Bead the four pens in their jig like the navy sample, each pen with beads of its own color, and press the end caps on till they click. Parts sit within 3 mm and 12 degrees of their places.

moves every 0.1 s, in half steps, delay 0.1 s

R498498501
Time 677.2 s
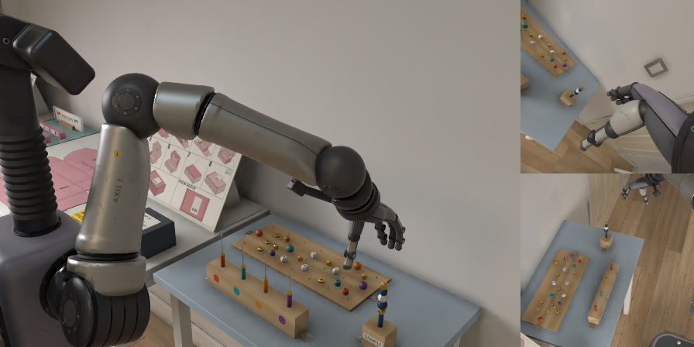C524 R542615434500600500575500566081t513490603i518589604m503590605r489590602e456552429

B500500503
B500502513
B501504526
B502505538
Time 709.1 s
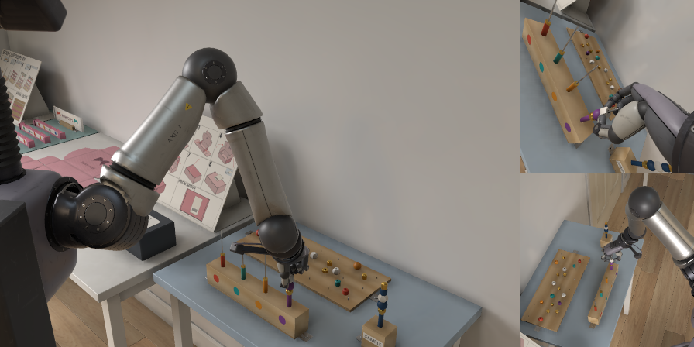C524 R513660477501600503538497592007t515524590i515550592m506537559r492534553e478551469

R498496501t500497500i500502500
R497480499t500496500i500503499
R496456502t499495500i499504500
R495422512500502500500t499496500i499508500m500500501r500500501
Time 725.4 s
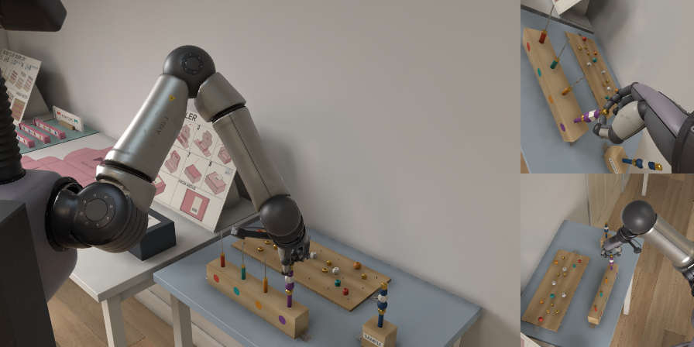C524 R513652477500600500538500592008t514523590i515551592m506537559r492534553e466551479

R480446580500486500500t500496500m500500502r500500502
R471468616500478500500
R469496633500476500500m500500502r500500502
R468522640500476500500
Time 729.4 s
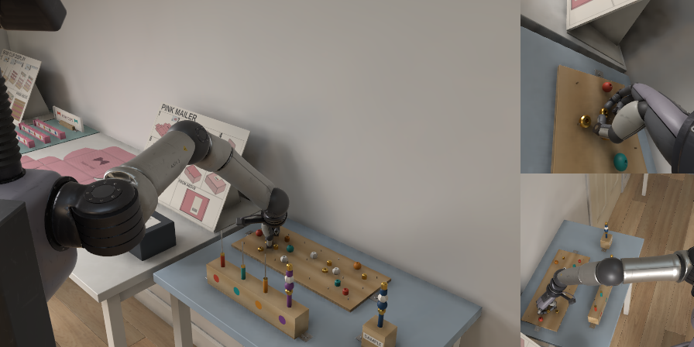C524 R503688557500600500498500600007t515524590i515549591m505537561r492534554e461594504

Rt500502500i500499500m500500498
R497488499
R496474497
R498456487
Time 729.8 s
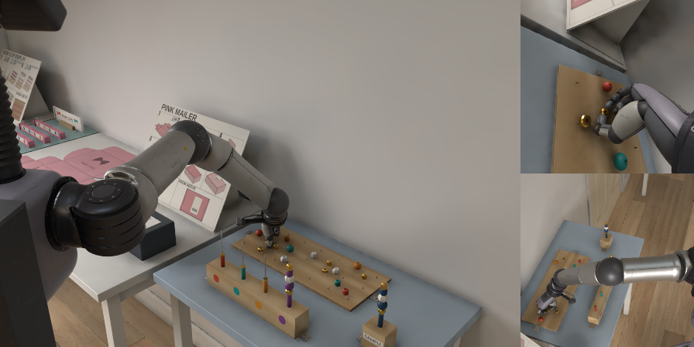C524 R503687557500600500498500600006t514525591i515550592m505537559r492534553e461593504

R496440471500504500500
R496430444500510500500
R494424418500516500500
R495426397500520500500
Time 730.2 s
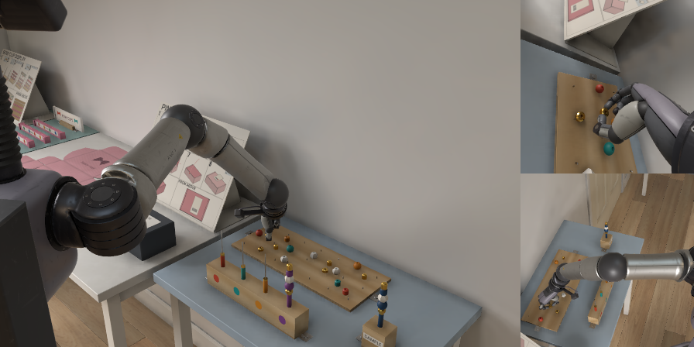C524 R503677550500600500502500600006t514525591i515550592m505537559r492534553e458582502

R495428388500522500500
R493432385500522500500e471416470
R494434382498522501500e472424467
R491436381498522501500e474430466
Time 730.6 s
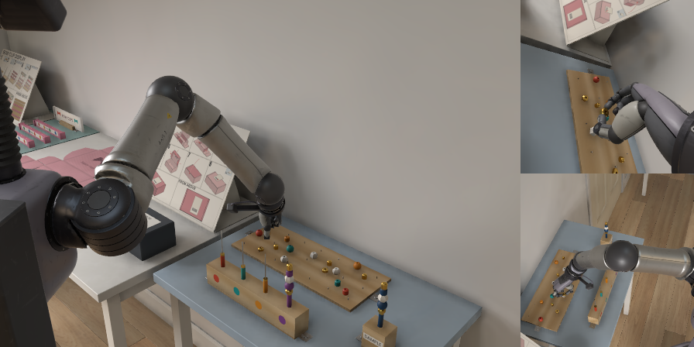C524 R502666532500600501514499599006t514525591i515550592m505537559r492534553e454567498

R493438380498522501500e479434463
R493440380500520500500e482438460
R494444378500520500500e485442458
R492446378500522500500e487446457
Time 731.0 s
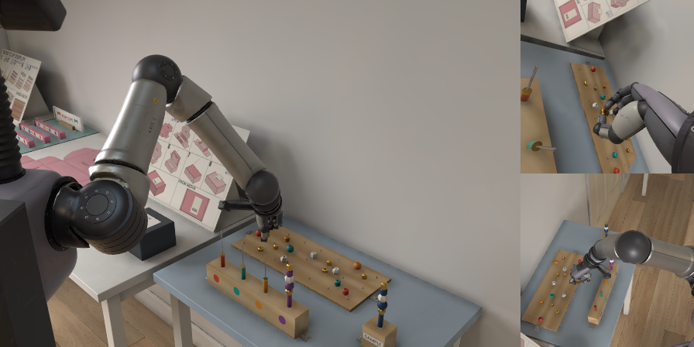C524 R502656513500600501526499597006t514525591i515550592m505537559r492534553e451557491

R493448380498522501500e489450456
R493456394498518501500e493458461
R494466409498514501500e497470468
R494480436
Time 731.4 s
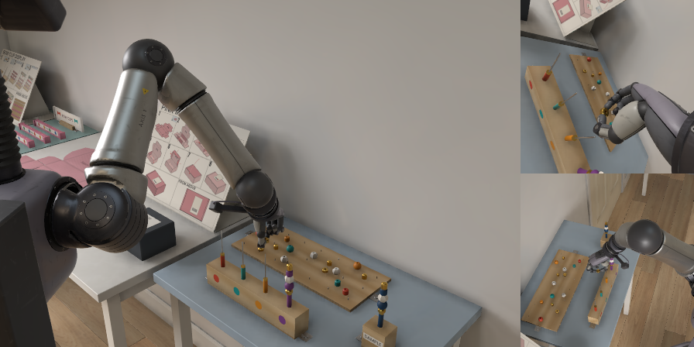C524 R501649495500600500536500593006t514525591i515550592m505537559r492534553e449549485

R496490457500506500500
hold
R497498490i500497499r500501499
hold
